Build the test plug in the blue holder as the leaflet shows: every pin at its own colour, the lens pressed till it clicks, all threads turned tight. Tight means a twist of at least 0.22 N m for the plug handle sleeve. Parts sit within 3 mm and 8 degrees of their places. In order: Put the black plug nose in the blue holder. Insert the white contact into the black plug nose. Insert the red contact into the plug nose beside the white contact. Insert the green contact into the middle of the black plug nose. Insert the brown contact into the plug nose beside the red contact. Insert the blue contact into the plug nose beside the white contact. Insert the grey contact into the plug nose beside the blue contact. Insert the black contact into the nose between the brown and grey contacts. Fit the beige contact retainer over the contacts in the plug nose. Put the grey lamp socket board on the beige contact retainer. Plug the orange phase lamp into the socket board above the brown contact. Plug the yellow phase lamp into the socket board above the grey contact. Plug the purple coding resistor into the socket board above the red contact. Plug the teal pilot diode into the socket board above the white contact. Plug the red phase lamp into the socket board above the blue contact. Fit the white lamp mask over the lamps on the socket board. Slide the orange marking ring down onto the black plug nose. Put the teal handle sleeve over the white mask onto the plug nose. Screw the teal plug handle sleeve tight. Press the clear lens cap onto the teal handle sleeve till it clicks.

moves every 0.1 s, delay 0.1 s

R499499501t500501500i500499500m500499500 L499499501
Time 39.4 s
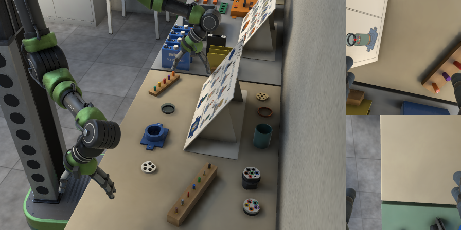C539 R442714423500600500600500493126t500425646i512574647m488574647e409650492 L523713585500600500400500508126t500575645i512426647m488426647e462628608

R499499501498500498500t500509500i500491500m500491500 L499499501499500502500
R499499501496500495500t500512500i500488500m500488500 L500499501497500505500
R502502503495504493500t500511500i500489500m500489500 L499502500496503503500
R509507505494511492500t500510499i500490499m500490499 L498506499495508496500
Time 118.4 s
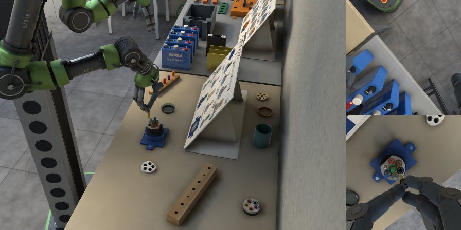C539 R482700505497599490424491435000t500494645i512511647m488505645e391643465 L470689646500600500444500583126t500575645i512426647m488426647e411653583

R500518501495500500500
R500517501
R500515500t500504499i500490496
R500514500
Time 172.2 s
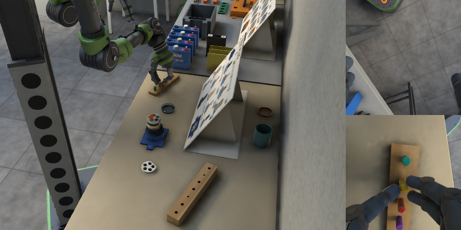C539 R490727582488599499410490541007t500488646i512512647m488511647e445654513 L441689668500600500428500569126t500575645i512426647m488426647e397653594

Rm500495500
Rt500503499i500498499m500499500
Rt500507498i500495499m500499499
Rt500509497i500493498m500497498
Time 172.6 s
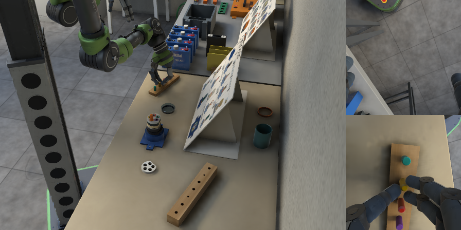C539 R490727582488599499410490541003t500489646i512512647m488507647e445654513 L441689668500600500428500569126t500575645i512426647m488426647e397653594

Ri500492497
R500494499i500491497
R500485499
R499475489
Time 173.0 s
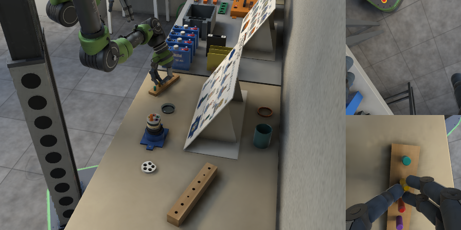C539 R491726582488599499410490541000t500492645i512512648m488504645e445654513 L441689668500600500428500569126t500575645i512426647m488426647e397653594

R497469473500502500500
R495468454500503500500
R494470439500504500500
R494473430500504500500
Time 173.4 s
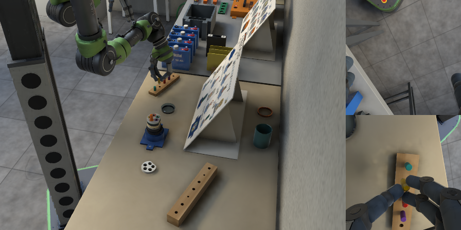C539 R490718576489599499410490543000t500492645i512512648m488504645e442654506 L441689668500600500428500569126t500575645i512426647m488426647e397653594

R494475426499505500500
R494476424499505500500
R493478424499505500500
R493479424499505500500
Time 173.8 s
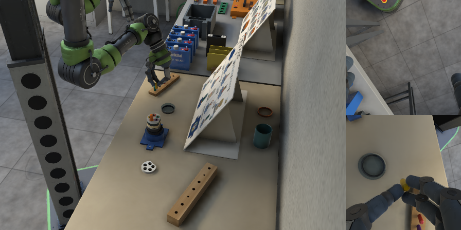C539 R488709553488599500413490547000t500492645i512512648m488504645e431654489 L441689668500600500428500569126t500575645i512426647m488426647e397653594

R493479424499505500500
R493479424499505500500t500505498i500490496
R493479425499505500500
R493481432499504499500
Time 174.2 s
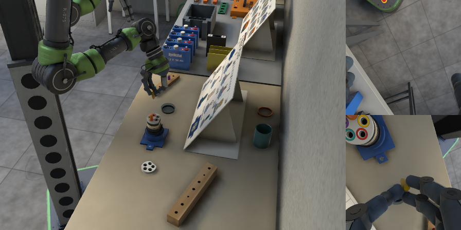C539 R487703528488599501415489552000t500492645i512512648m488504645e415649479 L441689668500600500428500569126t500575645i512426647m488426647e397653594

R495485443499504499500
R496490460
R498494477
hold
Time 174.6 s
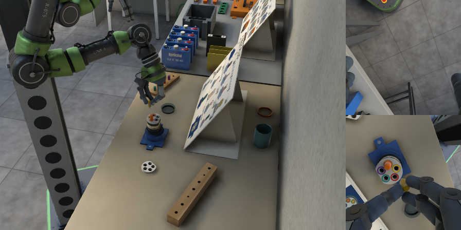C539 R485697508488599501418490556000t500492646i512512647m488504645e398643482 L441689668500600500428500569126t500575645i512426647m488426647e397653594

hold
hold
hold
R501506499500500503500
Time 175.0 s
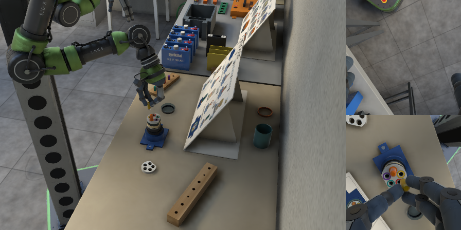C539 R484697506488599500418490556000t500492646i512512647m488504645e396643484 L441689668500600500428500569126t500575645i512426647m488426647e397653594

R502512499501500505500
R502517499501500506500
R501520499501500505500
R501519499
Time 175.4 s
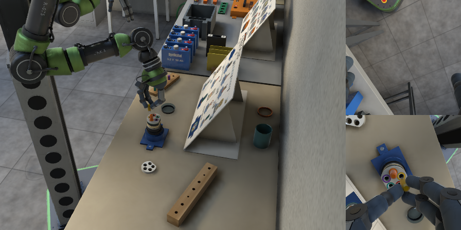C539 R485700506484599501418487556000t500492646i512512647m488504645e398644486 L441689668500600500428500569126t500575645i512426647m488426647e397653594

R500517499
R499513500
R499510500
hold
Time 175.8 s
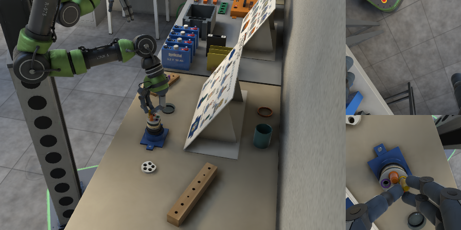C539 R485705506482598501419484556000t500492646i512512647m488504645e399645487 L441689668500600500428500569126t500575645i512426647m488426647e397653594

hold
hold
hold
hold
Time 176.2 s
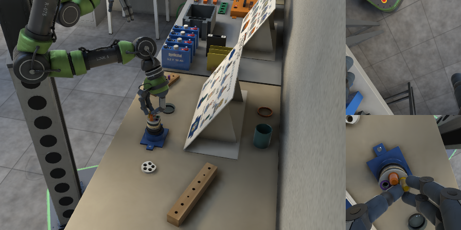C539 R485707506482598501419484556000t500492646i512512647m488504645e399645487 L441689668500600500428500569126t500575645i512426647m488426647e397653594

Rt500503499i500492497
Rt500501500i500497499
Rt500499500i500501500m500501500
Rt500498500i500502500m500503500
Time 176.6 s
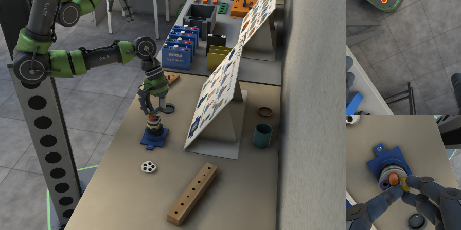C539 R485707506482598501419484556000t500491646i512512647m488504645e399645487 L441689668500600500428500569126t500575645i512426647m488426647e397653594

Rt500497499i500503499m500504500
Rt500496499i500504499m500505500
Rt500497500i500503500
Rt500497500i500499500m500504501
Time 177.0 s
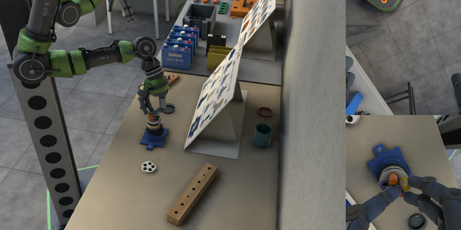C539 R485707506482598501419484556006t500488645i512515647m488507645e399645487 L441689668500600500428500569126t500575645i512426647m488426647e397653594

R500499500m500503501
R500491500t500499500m500503501
R500483501
R501479509m500502501
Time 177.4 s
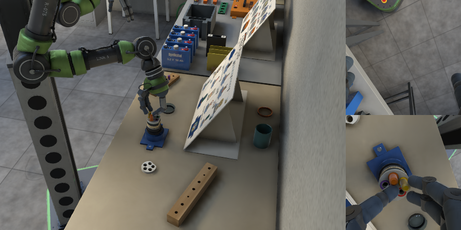C539 R485706506482598501419484556010t500486645i512514647m488511646e399645487 L441689668500600500428500569126t500575645i512426647m488426647e397653594

R503482520500500499500
R506490538
R509499554500500499500
R510507564500500499500
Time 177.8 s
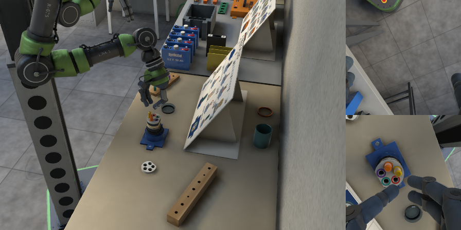C539 R486701511483598501419485556011t500486645i512514647m488513646e403646484 L441689668500600500428500569126t500575645i512426647m488426647e397653594

R511511569
R511514571500500499500
R511514572500500498500
R511515571
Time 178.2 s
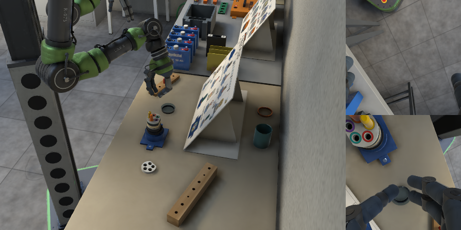C539 R490704532484599501418486556011t500486645i512514647m488513646e421651484 L441689668500600500428500569126t500575645i512426647m488426647e397653594

R511516571
R511516570501500499500
R511516570501500499500
R511517570501500498500
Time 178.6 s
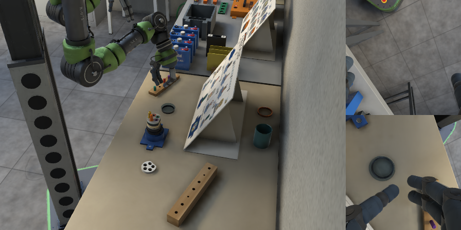C539 R494709555486599500418488556011t500486645i512514647m488513646e436654496 L441689668500600500428500569126t500575645i512426647m488426647e397653594

R511517570
R511517569
R510516566501500499500
R508514556
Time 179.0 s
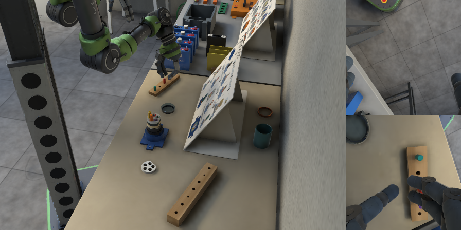C539 R498715578487599500418489556011t500486645i512514647m488513646e447653514 L441689668500600500428500569126t500575645i512426647m488426647e397653594

R506511543
R503507526500500499500
hold
hold
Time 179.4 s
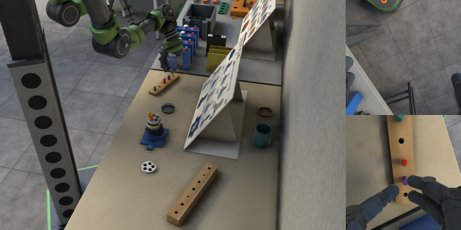C539 R501719594488599500418490556011t500486645i512514647m488513646e453649528 L441689668500600500428500569126t500575645i512426647m488426647e397653594

hold
hold
hold
R499507500t500497500i500502500m500503500
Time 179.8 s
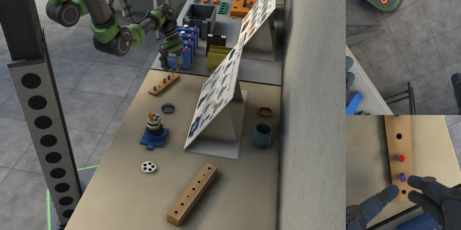C539 R501720595488599500418490556011t500486645i512514647m488513646e454649529 L441689668500600500428500569126t500575645i512426647m488426647e397653594

R498515500
R498521500t500498500
R499522499
R499515499
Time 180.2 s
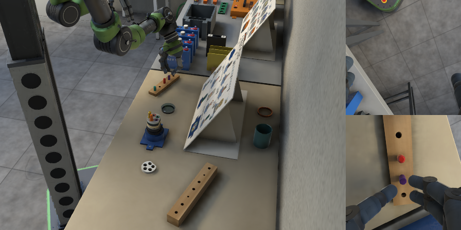C539 R501723596488599500418490556015t500483645i512515647m488515646e454649530 L441689668500600500428500569126t500575645i512426647m488426647e397653594

R499508499
hold
hold
hold
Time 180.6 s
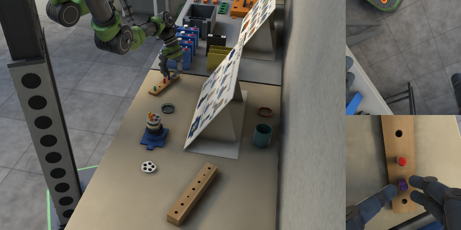C539 R500727596488599500418490556016t500483645i512516647m488516647e454648531 L441689668500600500428500569126t500575645i512426647m488426647e397653594

Rt500504500i500495500m500496500
Rt500505500i500494500m500495500
Rt500505500m500495500
Rt500505500i500494500m500495500
Rt500505500i500494500m500495500
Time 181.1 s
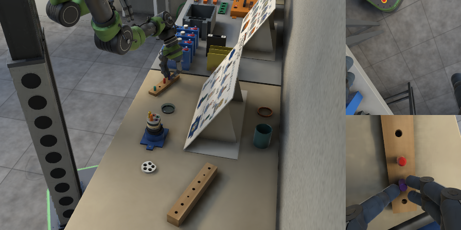C539 R500727596488599500418490556007t500487645i512511647m488512647e454648531 L441689668500600500428500569126t500575645i512426647m488426647e397653594

Rt500499500i500499499m500495500
Rm500495500
R500500499t500505498i500494498m500499499
Rt500509497i500492498m500498498
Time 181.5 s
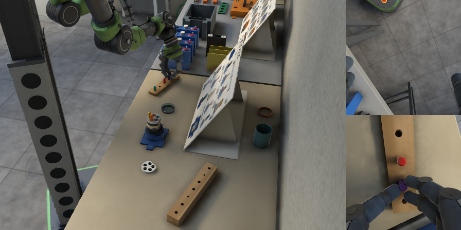C539 R500727596488599500418490556004t500487646i512510647m488507647e454648531 L441689668500600500428500569126t500575645i512426647m488426647e397653594

Rt500509497i500492498m500498498
R499498499
R499490499i500491497
R499481496501501500500i500490496
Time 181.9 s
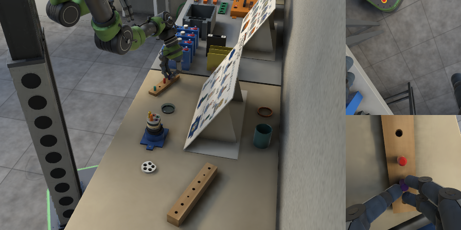C539 R501727596488599500418490556000t500491645i512511648m488504645e454648531 L441689668500600500428500569126t500575645i512426647m488426647e397653594

R499473484501504499500t500505498
R498469468500507499500
R497470450500511499500
R495473438500514500500
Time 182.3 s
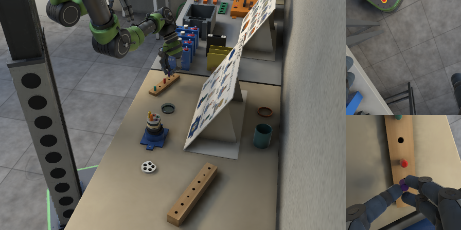C539 R501720592489599501420490559000t500491645i512510648m488504645e452650526 L441689668500600500428500569126t500575645i512426647m488426647e397653594

R494476431500516500500
R492479428500517500500
R492481428500517500500
R491482427499518500500
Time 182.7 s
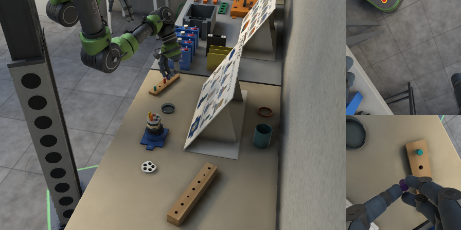C539 R499712572490599504431490571000t500491645i512510648m488504645e445654510 L441689668500600500428500569126t500575645i512426647m488426647e397653594

R491483427499518500500
R491483427499517500500
R491484427499517500500
R491484427500517500500
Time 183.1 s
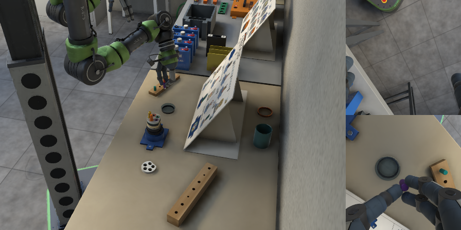C539 R497707548491599506446490584000t500491645i512510648m488504645e435654496 L441689668500600500428500569126t500575645i512426647m488426647e397653594

R491485427500517500500
R491485428499517500500
R490486428499517501500
R491487431499517501500
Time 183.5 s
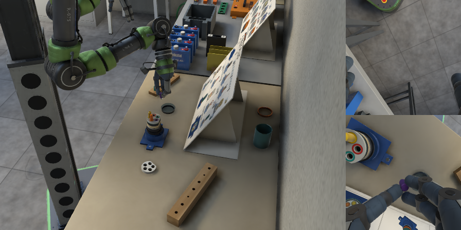C539 R494702525492599508463490592000t500491645i512510648m488504645e421652489 L441689668500600500428500569126t500575645i512426647m488426647e397653594

R492490441499514500500
R493492453499511500500
R495496471
R498498485
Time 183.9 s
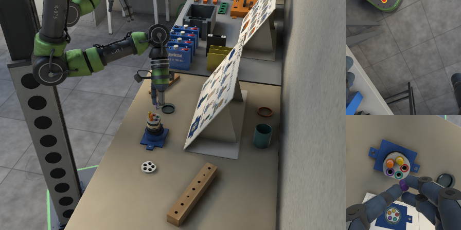C539 R491698505492599509479489597000t500491645i512510648m488504645e410650492 L441689668500600500428500569126t500575645i512426647m488426647e397653594

hold
hold
hold
hold
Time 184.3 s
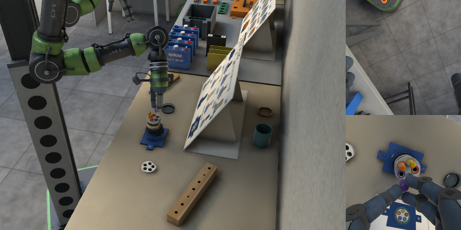C539 R491697501492599509482490598000t500491645i512510648m488504645e408649493 L441689668500600500428500569126t500575645i512426647m488426647e397653594

R500505499501500503500
R500510499503500505500
R500516499503500505500
R500519499503501504500
R500518500
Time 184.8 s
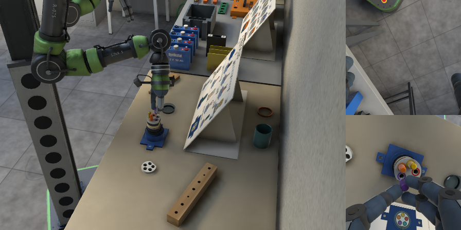C539 R491700501489599511482487598000t500491645i512510648m488504645e410650495 L441689668500600500428500569126t500575645i512426647m488426647e397653594

R499516499
R499513500
R499510500
R499506500
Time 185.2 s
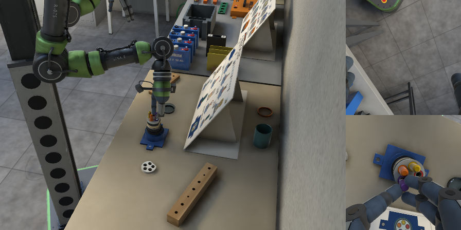C539 R491706501486598512483485597000t500491645i512510648m488504645e411650495 L441689668500600500428500569126t500575645i512426647m488426647e397653594

hold
hold
hold
Rt500503499i500492497
Rt500501500i500497499
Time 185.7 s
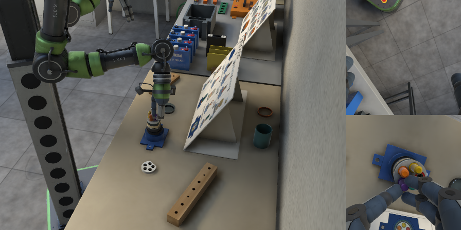C539 R491707501487598512483485597000t500491645i512510648m488504645e411650495 L441689668500600500428500569126t500575645i512426647m488426647e397653594

Rt500499500i500501500m500501500
Rt500498500i500502500m500503500
Rt500497499i500503499m500504500
Rt500497499i500503499m500504500
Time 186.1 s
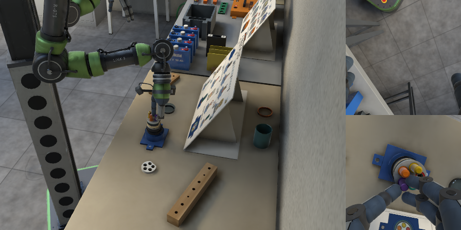C539 R491707501487598512483485597002t500489646i512512648m488505645e411650495 L441689668500600500428500569126t500575645i512426647m488426647e397653594

Rt500498500i500503500
Ri500502500m500504501
R499499500i500500499m500504502
R499490500i500499499
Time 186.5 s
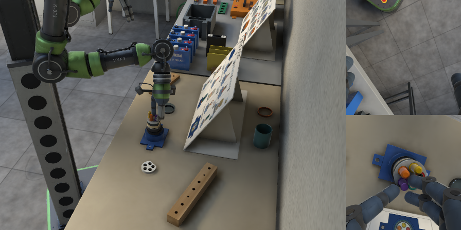C539 R491707501487598512483485597009t500486645i512515648m488509645e411650495 L441689668500600500428500569126t500575645i512426647m488426647e397653594

R499481501500499500500m500503501
R499478511500496499500i500499500
R498482524500493499500
R496493544500488498500
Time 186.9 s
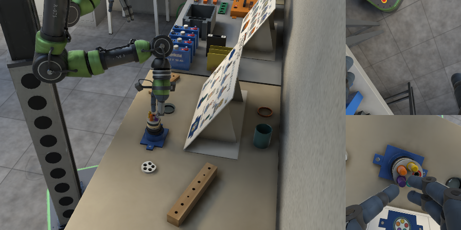C539 R491703502487598512482485597010t500486645i512514647m488512646e411650495 L441689668500600500428500569126t500575645i512426647m488426647e397653594

R495504560499484498500
R494513571499481498500
R493518575500480498500
R493520577500479498500
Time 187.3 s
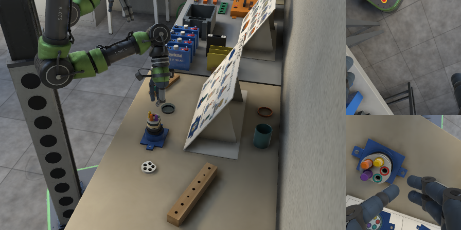C539 R490703518487599509466488593010t500486645i512513647m488513646e416651488 L441689668500600500428500569126t500575645i512426647m488426647e397653594

R493522578501479498500
R492523578501479498500
R492523578501479498500
R492523577501479499500
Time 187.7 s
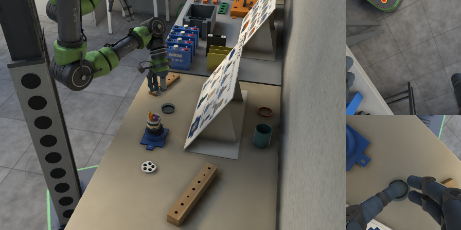C539 R488709543488599505445489583010t500486645i512513647m488513646e429653489 L441689668500600500428500569126t500575645i512426647m488426647e397653594

R493523574500480499500
R494520564500483499500
R495516551501487499500
R497510532501491500500
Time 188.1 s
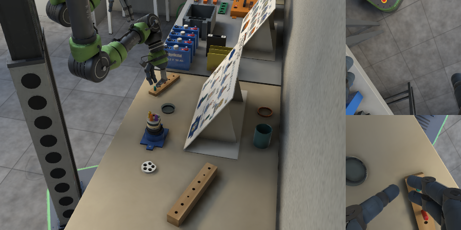C539 R486717567489599502428491569010t500486645i512513647m488513646e440655502 L441689668500600500428500569126t500575645i512426647m488426647e397653594

hold
hold
hold
hold
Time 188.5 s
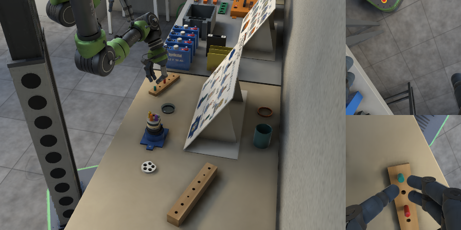C539 R485720575488599501423490563010t500486645i512513647m488513646e442654508 L441689668500600500428500569126t500575645i512426647m488426647e397653594

hold
R500503499t500497500i500503500m500503500
R501506499
R501510498i500502500
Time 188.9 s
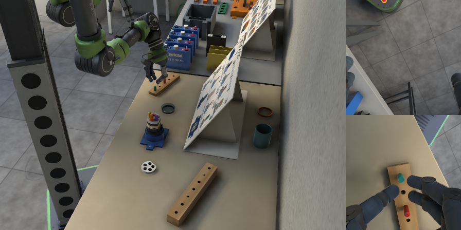C539 R486720575488599501423490563011t500485645i512514647m488513646e442654508 L441689668500600500428500569126t500575645i512426647m488426647e397653594

R501512499
R500516499
R500518499
R499515499
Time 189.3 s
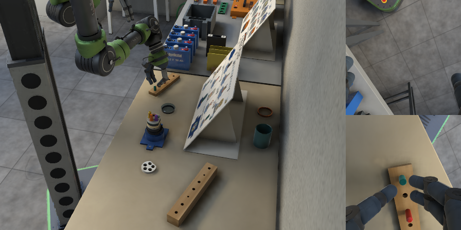C539 R486724575488599501423490563016t500483645i512516647m488516647e442654508 L441689668500600500428500569126t500575645i512426647m488426647e397653594

R499508499
hold
hold
hold
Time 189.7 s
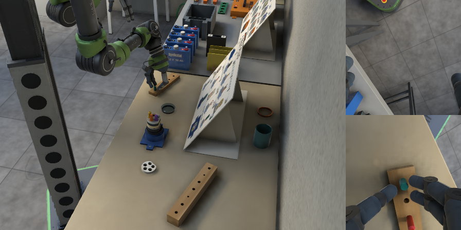C539 R486727575488599501423490563016t500483645i512516647m488516647e443654509 L441689668500600500428500569126t500575645i512426647m488426647e397653594

Rt500505500i500495500m500495500
hold
Rt500505500i500495500m500495500
Rt500505500i500494500m500495500
Rt500505500i500494500m500495500
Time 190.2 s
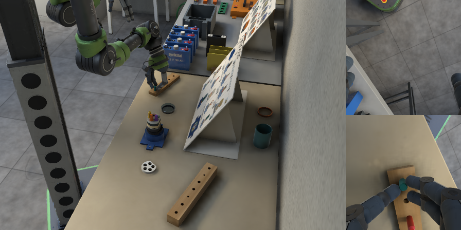C539 R486727575488599501423490563006t500488646i512511647m488511647e443654508 L441689668500600500428500569126t500575645i512426647m488426647e397653594

Rt500499500i500499500m500495500
Rt500501500i500497499m500497500
Rt500505498i500494498m500498499
Rt500509497i500492497m500497498
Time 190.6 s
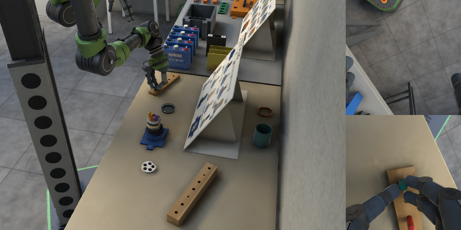C539 R486727575488599501423490563003t500488646i512511648m488506647e443654508 L441689668500600500428500569126t500575645i512426647m488426647e397653594

hold
R499495499i500491497m500498499
R499486499
R500476491
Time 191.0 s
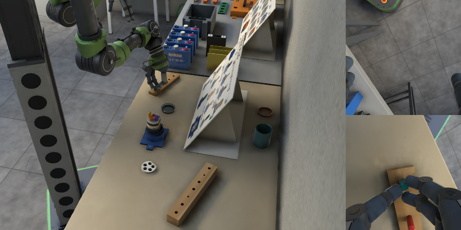C539 R486727575488599501423490563000t500491645i512511648m488504645e443654508 L441689668500600500428500569126t500575645i512426647m488426647e397653594

R501469478500501500500
R503468462500502500500
R504469447500502500500
R505472437500503500500
